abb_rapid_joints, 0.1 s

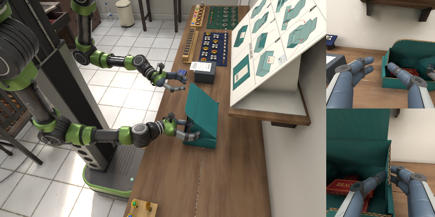R joints -10 -15 105 73 -37 13, 568 -80 893, 99 9 -13, 11 -99 12, 0, tips 0 7 139, 12 23 145, -12 21 145. L joints -8 -32 127 66 -35 31, 474 128 951, 98 1 -21, 2 -100 0, 30, tips 0 24 146, 12 -23 147, -12 -23 146. Torso joints 600. Base. Camera 599 -549 1581, -22 62 -76, 97 23 -9
T_ROB_R: MoveAbsJ [-10.3,-15.3,105.0,73.1,-36.8,13.4], vmax, fine, tool0;
T_ROB_R: g_MoveTo 0.0;
T_ROB_R: Set_thumb [0.0,7.1,139.4];
T_ROB_R: Set_index [11.5,22.6,145.2];
T_ROB_R: Set_middle [-11.5,20.8,145.5];
T_ROB_L: MoveAbsJ [-8.1,-32.3,127.5,65.7,-34.7,31.1], vmax, fine, tool0;
T_ROB_L: g_MoveTo 30.1;
T_ROB_L: Set_thumb [0.0,24.2,145.6];
T_ROB_L: Set_index [11.5,-23.2,146.5];
T_ROB_L: Set_middle [-11.5,-22.9,146.3];
Set_torso [599.9];
Set_base [0.0,0.0,0.0];

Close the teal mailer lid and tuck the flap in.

T_ROB_R: MoveAbsJ [-10.2,-15.2,105.0,72.6,-37.3,14.1], vmax, fine, tool0;
T_ROB_R: Set_thumb [0.0,24.1,125.6];
T_ROB_R: Set_index [11.5,2.6,139.8];
T_ROB_R: Set_middle [-11.5,5.0,139.5];
T_ROB_L: MoveAbsJ [-7.0,-32.0,127.9,64.4,-38.0,28.1], vmax, fine, tool0;
T_ROB_L: g_MoveTo 30.4;
T_ROB_L: Set_thumb [0.0,24.3,145.6];
T_ROB_L: Set_index [11.5,-23.5,146.6];
T_ROB_L: Set_middle [-11.5,-22.8,146.4];
Set_base [0.1,0.0,0.0];
